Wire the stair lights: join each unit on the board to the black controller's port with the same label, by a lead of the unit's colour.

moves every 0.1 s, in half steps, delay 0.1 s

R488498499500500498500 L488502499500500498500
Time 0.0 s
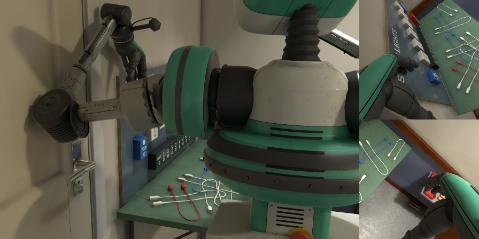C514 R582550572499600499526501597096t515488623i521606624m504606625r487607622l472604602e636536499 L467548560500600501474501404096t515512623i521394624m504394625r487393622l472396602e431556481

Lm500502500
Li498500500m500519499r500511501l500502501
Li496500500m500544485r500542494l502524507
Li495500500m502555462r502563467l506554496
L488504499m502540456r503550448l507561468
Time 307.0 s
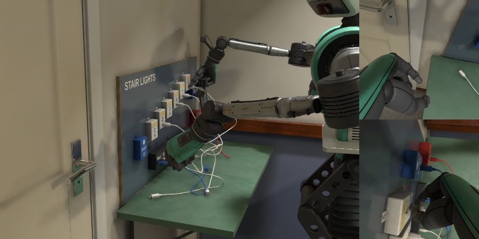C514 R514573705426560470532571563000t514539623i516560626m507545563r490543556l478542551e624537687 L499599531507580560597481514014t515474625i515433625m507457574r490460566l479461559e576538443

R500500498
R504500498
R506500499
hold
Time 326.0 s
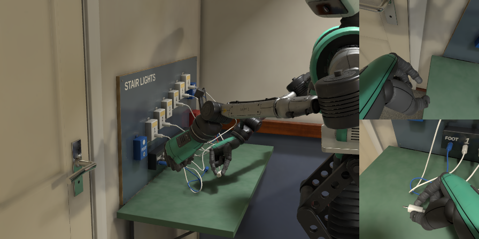C514 R537626599489578438407515535002t515534625i516558626m507545564r491541558l478541552e627568677 L499599531507580560597480514014t515474625i515433625m507457574r490460566l479461559e576538443

R506406561486554477500t501514496i502487496
R488410567488552479500t502515495i503486495m500500499r500501499
R477414572490548479500t502517494i502485494r500501499
R470422580490542483500
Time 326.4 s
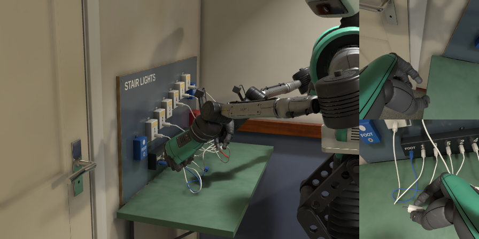C514 R536607613477575438430532564001t514535625i516557626m507545563r490542556l478542551e631560682 L499599531507580560597480514014t515474625i515433625m507457574r490460566l479461559e576538443

R468428585491538487500r500501499
R465440591495532493500
R461450595498528496500t502514495i502487495
R455460592500534498500t502513496i502488496
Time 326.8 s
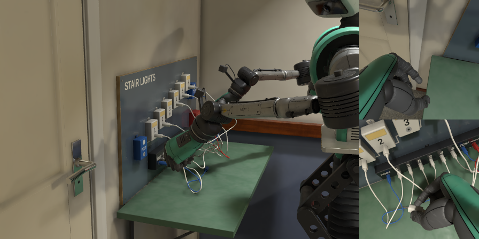C514 R528595632466574441450539577001t514535625i516558625m507545563r490543556l478542551e631554685 L499599531507580560597480514014t515474625i515433625m507457574r490460566l479461559e576538443

R450468582500544498500t502509498i501492498e472494497
R448482557500554498500m500500501r500500501e453510487
R449492531498562498500e434526476
R451500511496568500500t502510497i502490497e421536464
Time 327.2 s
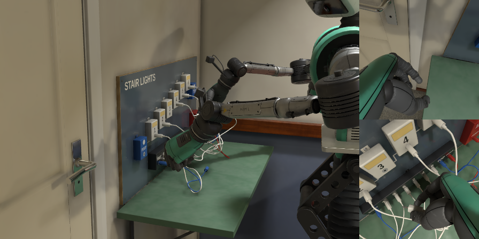C514 R517590646449574457482540590002t515535625i516558626m507545563r490543556l478542551e622555682 L499599531507580560597480514014t515474625i515433625m507457574r490460566l479461559e576538443

R452506501496568500500t502512496i502488496e416536456
R450508497496560500500t502513495i502487495m500500499r499500499e418528450
R448506499498550500500t502514495i502485494e424518451
R455506504498536500500t502513496i502487496
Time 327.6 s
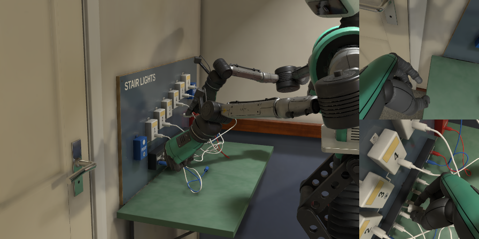C514 R506591648435574481522543588002t515534625i516557625m507545563r490543556l478542551e605561673 L499599531507580560597480514014t515474625i515433625m507457574r490460566l479461559e576538443

R467506507500520502500t501509498i501493498
R482502504500508502500m500500501r500500501
Rl501499501
R500498500m500500502
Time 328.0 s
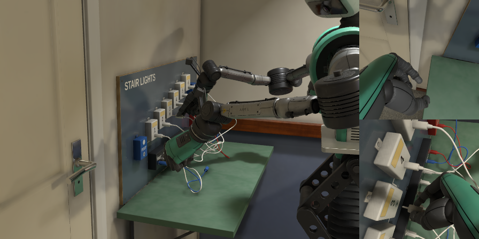C514 R501592649433573487530543585002t515534625i516558626m507545564r490542557l478541552e600562669 L499599531507580560597480514014t515474625i515433625m507457574r490460566l479461559e576538443

Rr500500501
R500498500500502500500
R496494502499506494500
R489490505497510490500
R487492505497508494500
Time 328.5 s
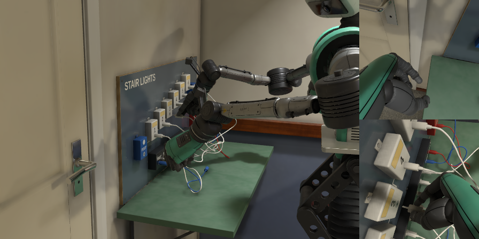C514 R501591649435575488534543584002t515534625i516558626m507545565r490542558l479541552e597561668 L499599531507580560597480514014t515474625i515433625m507457574r490460566l479461559e576538443

R487496505498504498500
R489500505
R490500503
hold
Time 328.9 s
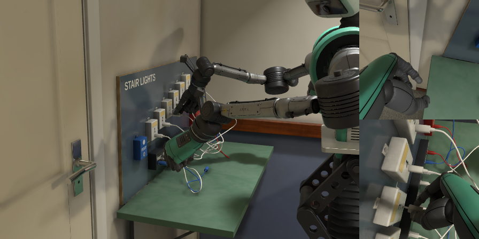C514 R498591650436576489537543582002t514534625i516558626m507545565r490542558l479541552e595561666 L499599531507580560597480514014t515474625i515433625m507457574r490460566l479461559e576538443

hold
Rt503510497i502491497
Rt502508497i501492497
Rt503511496i502489496
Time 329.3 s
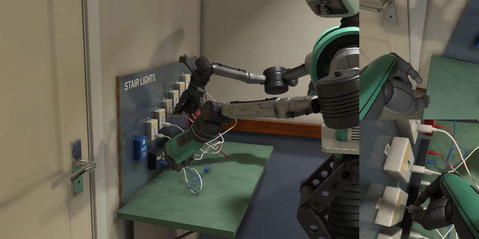C514 R498591650436576489537543582002t514535625i516558626m507545565r490542558l479541552e595561666 L499599531507580560597480514014t515474625i515433625m507457574r490460566l479461559e576538443

R494500501502502500500t503518494i503482493
R490500501502504500500t503516495i503485494m500500499r500500499
R486498501500506502500t504519494i503482493l500501499
R484498500t505521492i504479491m500500498r500501499
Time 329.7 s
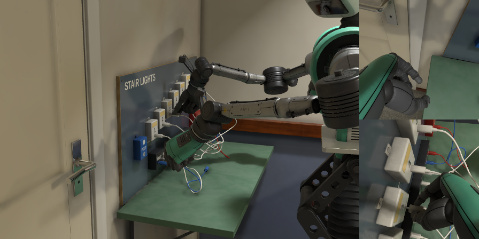C514 R497591651436576491539542582001t514535624i517558626m507545564r490542557l479541552e594561665 L499599531507580560597480514014t515474625i515433625m507457574r490460566l479461559e576538443

R484498500t505524490i504476489r500501499
R484500502t506527489i505473487
R482500504t507529487i506470485
R478500502t507530487i506469484r500500499
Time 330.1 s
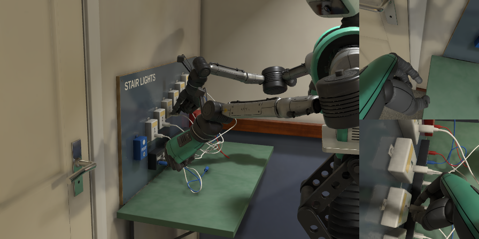C514 R496591651435576492540543581000t512536624i516558625m507545563r490543556l478542551e593560664 L499599531507580560597481514014t515474625i515433625m507457574r490460566l479461559e576538443

Rt508530486
hold
R486502501t506530486
hold
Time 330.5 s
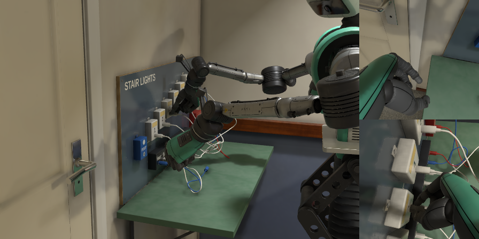C514 R495591651436576492540543581000t512537624i516558626m507545563r490543556l478542551e592560664 L499599530507580560597481514014t515474625i515433625m507457574r490460566l479461559e576538443

hold
R486504499
R486504495
R492504495
R498504498
R502502498
R504502498
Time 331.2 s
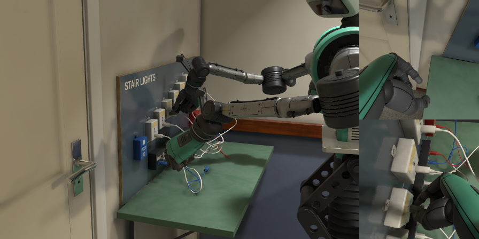C514 R495591651435576492540543581000t513537624i516558626m507545563r490543556l478542551e593560664 L499599531507580560597480514014t515474625i515433625m507457574r490460566l479461559e576538443

R504502498500500500500
hold
hold
Rt502516494i502484494
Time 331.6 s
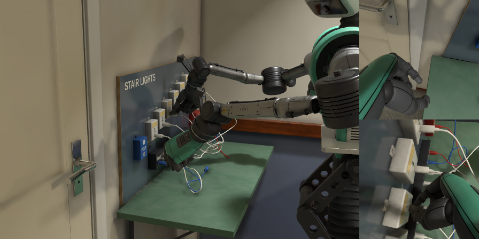C514 R496591651435576492540543581000t514537624i517558626m507545563r490543556l478542551e593561665 L499599531507580560597480514014t515474625i515433625m507457574r490460566l479461559e576538443

R502498500t499500500i499500500
R504498500t500499500i500501500
R506494501t500499500i500502500
R516476502t500499500i500502500e507488513
